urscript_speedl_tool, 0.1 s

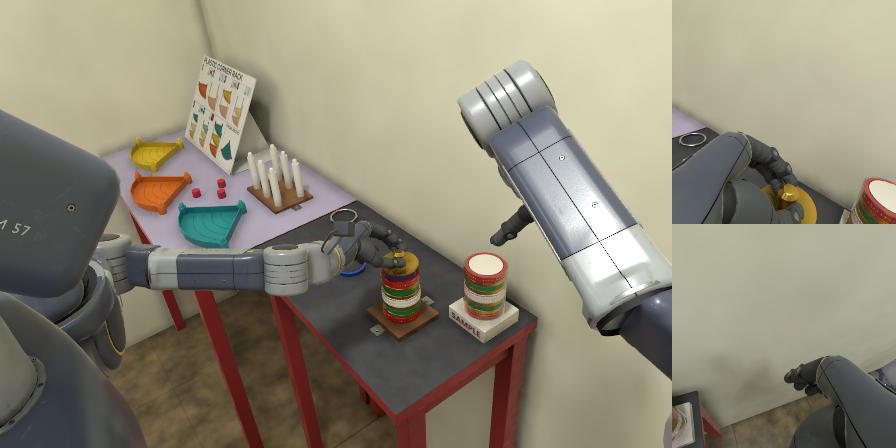R 213 398 504, -15 93 34, 96 21 -16, 96, tips 15 -12 123, 21 106 124, 4 106 125, -13 107 122, -28 104 102. L 44 570 732, 77 63 9, -6 22 -97, 14, tips 18 -34 123, 24 -63 125, 8 -63 125, -10 -43 56, -22 -41 51. Base. Camera 718, -7 55 83, 99 12 0

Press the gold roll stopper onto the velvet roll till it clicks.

speedl(in_tool([0.002, 0.002, 0.002, 0.00, 0.00, 0.00]), a=5) # right
rq_move(0) # right
set_thumb([0.000, 0.000, 0.000]) # right
set_index([0.000, 0.000, 0.000]) # right
set_middle([0.000, 0.000, 0.000]) # right
set_ring([0.000, 0.000, 0.000]) # right
set_little([0.000, 0.000, 0.000]) # right
speedl(in_tool([0.040, -0.010, -0.035, 0.00, 0.00, 0.00]), a=5) # left
rq_move(255) # left
set_thumb([0.000, 0.000, 0.000]) # left
set_index([0.000, 0.000, 0.000]) # left
set_middle([0.000, 0.000, 0.000]) # left
set_ring([0.000, 0.000, 0.000]) # left
set_little([0.000, 0.000, 0.000]) # left
set_base([0.000, 0.000, 0.00])
